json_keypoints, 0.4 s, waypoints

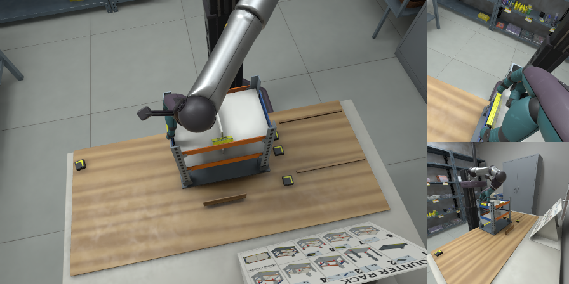R 559 -289 267, -1 -33 -94, -100 0 1, 43, tips 15 7 124, 15 86 126, 6 44 74, -10 40 66, -21 39 60. Base. Camera 1032 -212 992, -47 4 -88, 19 98 -5
{"arm": {"points": [559.9, -249.5, 380.7, 590.4, -289.4, 267.2, 527.2, -289.1, 267.7], "thumb": [15.4, 6.9, 124.2], "index": [15.3, 86.5, 125.5], "middle": [6.4, 43.8, 74.1], "ring": [-10.0, 40.3, 65.9], "little": [-21.0, 38.8, 59.7]}, "base": [0.0, 0.0, 0.000]}

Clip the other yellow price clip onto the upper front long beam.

{"arm": {"points": [559.8, -249.6, 380.8, 585.3, -289.2, 267.3, 532.3, -289.0, 267.8], "thumb": [15.4, 14.2, 124.2], "index": [15.3, 77.8, 125.5], "middle": [6.4, 43.5, 74.8], "ring": [-10.0, 40.4, 65.2], "little": [-20.8, 39.2, 59.5]}, "base": [0.1, -0.1, 0.000]}
